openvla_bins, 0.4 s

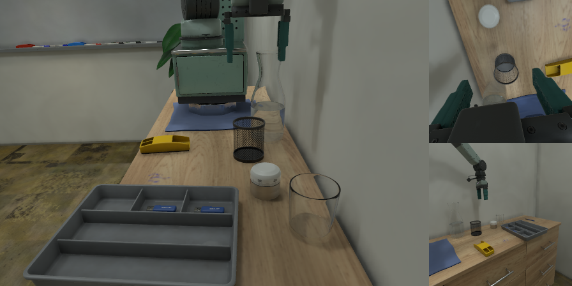R 84 -179 604, 4 91 41, -100 3 3, 94. Camera 361, -4 -91 -41

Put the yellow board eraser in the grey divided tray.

100 132 150 125 169 142 255
